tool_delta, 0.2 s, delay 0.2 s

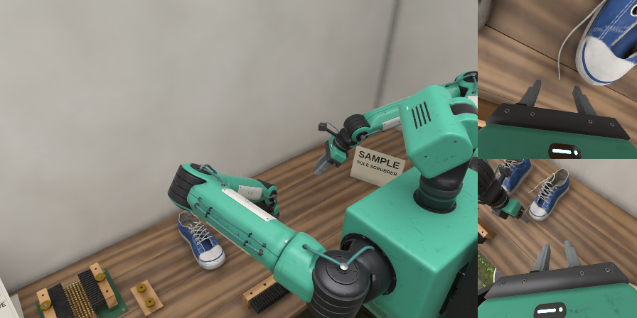R 254 852 1095, -53 84 6, 10 -1 100, 30. L 64 1038 943, 7 100 -5, 61 0 79, 66. Base. Camera 1073, -2 59 81, 100 3 0

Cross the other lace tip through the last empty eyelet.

R500500500 L504500510500500500457 B500500500
